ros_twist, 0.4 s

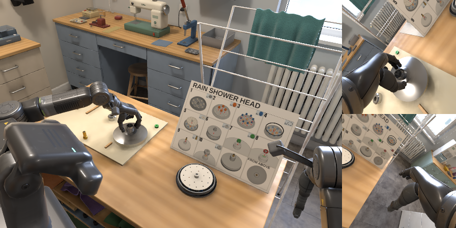R 557 -275 255, 0 0 -100, 97 24 0, 96, tips 15 -12 123, 21 106 124, 4 106 125, -13 107 122, -28 104 102. L 529 406 59, 0 1 -100, -98 18 0, 47, tips 15 -16 124, 24 -78 125, 6 -78 125, -10 -40 66, -21 -39 60. Base. Camera 61 -323 748, 57 58 -58, 73 -68 3

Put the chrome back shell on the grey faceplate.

right_twist: {linear: {x: 0.000, y: 0.000, z: 0.000}, angular: {x: 0.00, y: 0.00, z: 0.00}}
right_gripper: {position: 0.096}
right_thumb: {thumb_x: 0.000, thumb_y: 0.000, thumb_z: 0.000}
right_index: {index_x: 0.000, index_y: 0.000, index_z: 0.000}
right_middle: {middle_x: 0.000, middle_y: 0.000, middle_z: 0.000}
right_ring: {ring_x: 0.000, ring_y: 0.000, ring_z: 0.000}
right_little: {little_x: 0.000, little_y: 0.000, little_z: 0.000}
left_twist: {linear: {x: 0.000, y: 0.000, z: -0.003}, angular: {x: 0.00, y: 0.00, z: 0.00}}
left_gripper: {position: 0.038}
left_thumb: {thumb_x: 0.000, thumb_y: -0.013, thumb_z: 0.000}
left_index: {index_x: 0.000, index_y: 0.012, index_z: 0.002}
left_middle: {middle_x: 0.000, middle_y: 0.012, middle_z: 0.002}
left_ring: {ring_x: 0.000, ring_y: 0.000, ring_z: 0.000}
left_little: {little_x: 0.000, little_y: 0.000, little_z: 0.000}
cmd_vel: {linear: {x: 0.000, y: 0.000}, angular: {z: 0.000}}
